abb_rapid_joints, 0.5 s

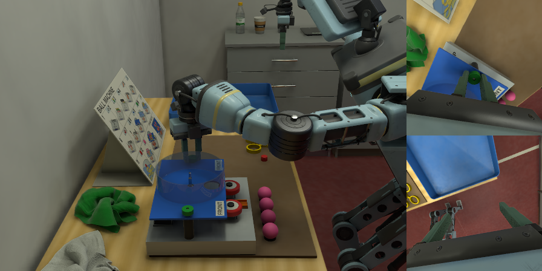R joints 39 119 7 103 122 -97 15, 380 -486 290, 0 0 -100, 0 -100 0, 110. L joints 120 34 -75 67 83 -103 149, 637 278 136, 0 0 -100, -89 -46 0, 26. Torso joints 348. Base. Camera 413 1374 728, 15 -89 -42, -99 -16 -3
T_ROB_R: MoveAbsJ [38.9,118.7,7.2,103.4,121.7,-97.3,15.3], vmax, fine, tool0;
T_ROB_R: g_MoveTo 110.0;
T_ROB_L: MoveAbsJ [119.8,33.8,-74.8,66.8,83.3,-102.7,149.4], vmax, fine, tool0;
T_ROB_L: g_MoveTo 26.1;
Set_torso [348.0];
Set_base [0.0,0.0,0.0];

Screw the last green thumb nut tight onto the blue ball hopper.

T_ROB_R: MoveAbsJ [38.9,118.7,7.2,103.5,121.8,-97.3,15.4], vmax, fine, tool0;
T_ROB_L: MoveAbsJ [120.7,34.3,-76.7,67.2,84.7,-101.8,145.6], vmax, fine, tool0;
T_ROB_L: g_MoveTo 16.1;
Set_base [0.0,0.2,0.0];
